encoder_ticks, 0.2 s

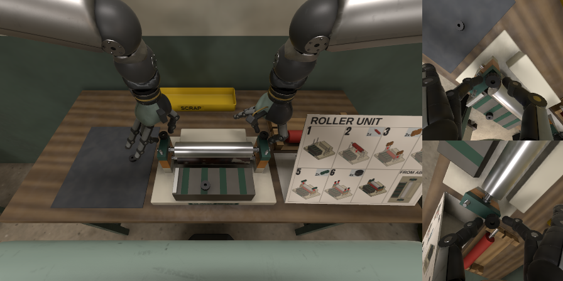R joints 126 35 -118 122 -70 22 133, 445 -163 136, -1 0 -100, 77 64 -1, 34, tips 0 -27 145, 23 101 130, 0 25 146, -23 99 132. L joints 130 31 -123 123 -63 23 -50, 445 147 137, 0 1 -100, 67 -74 0, 34, tips 0 27 145, 23 -99 132, 0 -25 146, -23 -97 134. Torso joints 713. Base. Head 0 55. Camera 127 0 558, 57 0 -82, 0 -100 0
3478,2451,710,3435,1250,2296,3566,34,0,-27,145,23,101,130,0,25,146,-23,99,132,3531,2397,650,3443,1326,2308,1474,34,0,27,145,23,-99,132,0,-25,146,-23,-97,134,713,0,0,2048,2048,2673

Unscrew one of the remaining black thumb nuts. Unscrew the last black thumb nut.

3467,2456,724,3433,1239,2293,3789,26,0,-23,145,23,102,129,0,21,146,-23,103,129,3546,2390,629,3446,1347,2312,1252,26,0,22,145,23,-103,129,0,-21,146,-23,-103,129,713,0,0,2048,2048,2673
